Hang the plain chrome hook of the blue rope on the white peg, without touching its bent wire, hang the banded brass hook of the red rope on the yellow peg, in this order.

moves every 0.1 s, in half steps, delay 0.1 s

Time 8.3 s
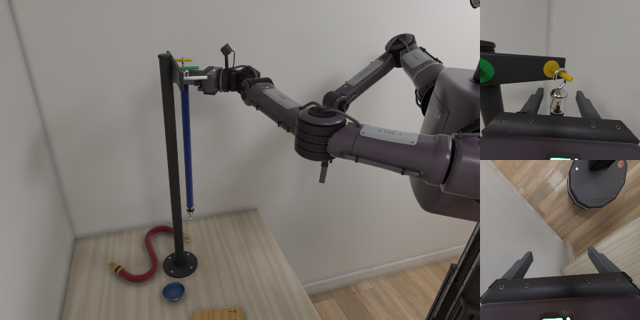C528 R586661525500600500470500404110e641544542 L453560492402500520520500598064e542561397

hold
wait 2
L504498494
hold
hold
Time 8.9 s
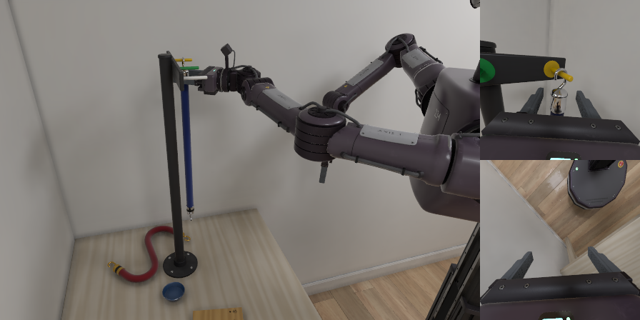C528 R586661525500600500470500404110e641544542 L453560492402500520520500598064e542561397

hold
L502498496500500500460
L502498496500500500460
L502498496500500500460
hold
L504498494500500500460
L504498494500500500460
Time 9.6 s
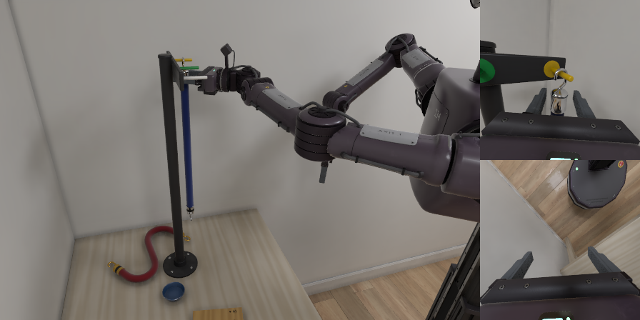C528 R586661525500600500470500404110e641544542 L453560492402500519519500598045e542561397

L502496494500500500469
hold
L504494496
L506488496
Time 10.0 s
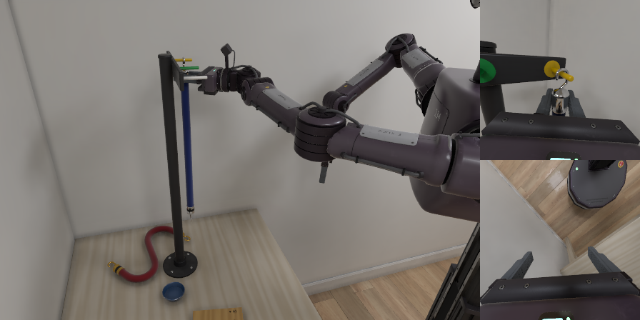C528 R586661525500600500470500404110e641544542 L453560492402500520520500598028e542561396

L516486499
L530490502
L544494507
L551496512
